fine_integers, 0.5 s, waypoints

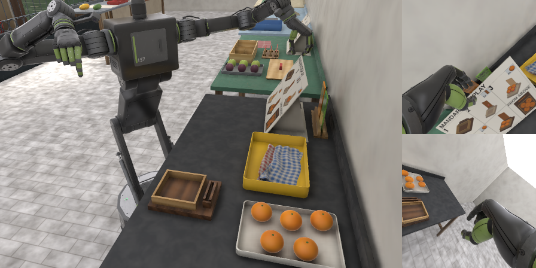R 388 -360 412, 32 -5 -95, 93 -17 32, 15, tips 15 26 124, 15 68 125, 7 43 75, -10 40 66, -22 39 59. L 475 524 344, 1 1 -100, -85 -53 -2, 26, tips 15 -26 124, 21 -66 125, 4 -67 125, -12 -68 122, -28 -70 109. Base. Camera 1339 -525 711, -73 46 -51, 54 84 -2
38823,-35999,41241,22113,18431,3086,1489,1504,2587,12435,1539,6836,12540,658,4317,7453,-963,4003,6624,-2159,3892,5937,47503,52360,34448,-27343,15225,-154,2581,1505,-2572,12411,2088,-6592,12521,387,-6714,12502,-1216,-6821,12167,-2762,-7027,10929,0,0,0

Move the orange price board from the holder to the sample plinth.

38867,-35981,41249,22112,18428,3096,1486,1496,2581,12432,1496,6772,12550,654,4326,7472,-968,4006,6627,-2141,3885,5938,50214,61239,30271,-28067,14091,193,2541,1502,-2663,12451,2088,-6692,12521,387,-6714,12602,-1219,-6809,12169,-2751,-7033,10917,3,21,-3
